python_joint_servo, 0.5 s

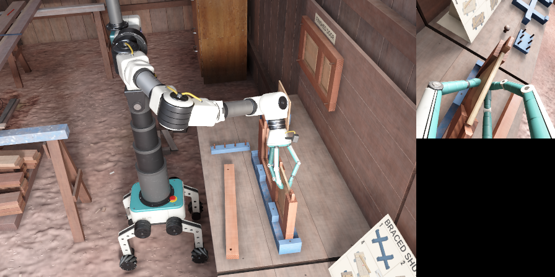R joints 89 68 -108 102 57 -90 -143, 540 -594 982, 3 -56 -83, -100 -4 -1, 8, tips 0 -17 198, 4 6 196, -4 6 197. Torso joints 441. Base. Camera 254 -1545 1972, 3 79 -62, 100 -8 -5
arm.servo_j([1.549, 1.190, -1.887, 1.778, 0.987, -1.577, -2.492])
arm.gripper.move(0.008)
arm.move_thumb(0.000, -0.017, 0.198)
arm.move_index(0.004, 0.006, 0.196)
arm.move_middle(-0.004, 0.006, 0.197)
torso.move(0.441)
base.move(0.000, 0.000, 0.000)

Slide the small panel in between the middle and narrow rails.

arm.servo_j([1.531, 1.184, -1.891, 1.769, 0.978, -1.558, -2.483])
arm.gripper.move(0.000)
arm.move_thumb(0.000, -0.014, 0.197)
arm.move_index(0.001, 0.004, 0.195)
arm.move_middle(0.000, 0.004, 0.195)
